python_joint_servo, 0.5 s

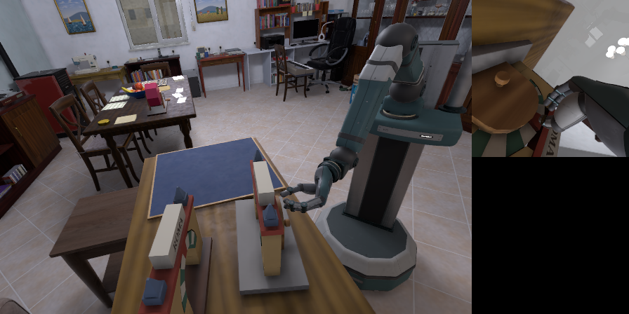R joints 12 48 103 -59 -89, 754 -182 166, 65 -75 -4, 76 66 0, 20, tips 15 30 124, 24 65 125, 7 64 125. Torso joints 636. Base. Camera 1178 2 589, -66 -53 -53, -58 81 -9
arm.servo_j([0.210, 0.833, 1.790, -1.022, -1.545])
arm.gripper.move(0.020)
arm.move_thumb(0.015, 0.030, 0.124)
arm.move_index(0.024, 0.065, 0.125)
arm.move_middle(0.007, 0.064, 0.125)
torso.move(0.636)
base.move(0.000, 0.000, 0.000)

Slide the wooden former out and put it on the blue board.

arm.servo_j([0.220, 0.866, 1.728, -1.000, -1.549])
arm.gripper.move(0.021)
arm.move_thumb(0.015, 0.029, 0.125)
arm.move_index(0.025, 0.065, 0.125)
arm.move_middle(0.007, 0.065, 0.125)
